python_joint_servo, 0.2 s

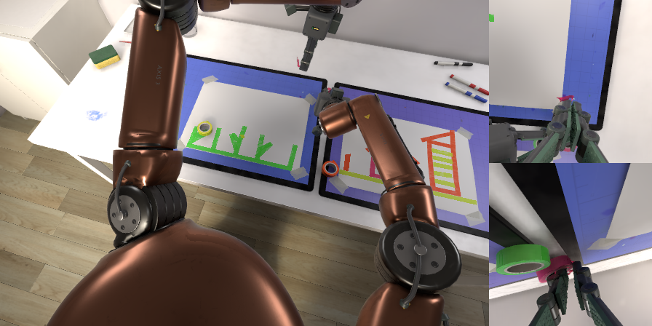R joints 116 1 -93 40 -105 27 -140, 783 399 772, 61 59 -53, -70 72 0, 10. L joints 136 80 -117 85 116 -85 -31, 704 469 882, 0 4 -100, 81 58 3, 1. Torso joints 147. Camera 236 54 1414, 22 37 -90, 86 -51 0
right.servo_j([2.030, 0.010, -1.619, 0.698, -1.834, 0.465, -2.443])
right.gripper.move(0.010)
left.servo_j([2.367, 1.401, -2.045, 1.483, 2.020, -1.492, -0.541])
left.gripper.move(0.001)
torso.move(0.147)

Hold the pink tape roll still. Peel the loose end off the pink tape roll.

right.servo_j([2.030, 0.012, -1.619, 0.700, -1.834, 0.465, -2.441])
right.gripper.move(0.000)
left.servo_j([2.403, 1.580, -2.052, 1.733, 1.970, -1.477, -0.453])
left.gripper.move(0.000)
